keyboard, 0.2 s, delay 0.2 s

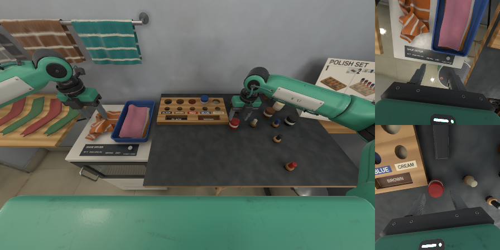R 251 467 409, 0 100 0, 100 0 0, 64. L -379 384 349, 0 100 0, 100 0 0, 60. Base. Head 0 52. Camera 1393, 0 79 61, 100 0 0

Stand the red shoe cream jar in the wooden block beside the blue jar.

R> a1 f10
